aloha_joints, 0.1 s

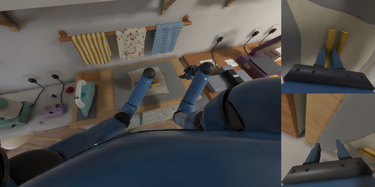R joints 40 14 118 21 -105 -69, 498 -462 963, 55 0 -84, -54 77 -35, 50. L joints -45 31 83 -10 -104 -48, 499 -153 888, 23 0 -97, 97 0 23, 21. Torso joints 641. Base. Camera 94 -15 1548, 47 -11 -88, -23 -97 0
[-0.785, 0.532, 1.455, -0.166, -1.822, -0.840, 0.22, 0.695, 0.248, 2.065, 0.373, -1.828, -1.209, 0.53, 0.641, 0.000, 0.000, 0.000]

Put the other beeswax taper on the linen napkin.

[-0.784, 0.531, 1.452, -0.166, -1.817, -0.840, 0.18, 0.695, 0.248, 2.065, 0.373, -1.828, -1.209, 0.53, 0.641, 0.000, 0.000, 0.000]
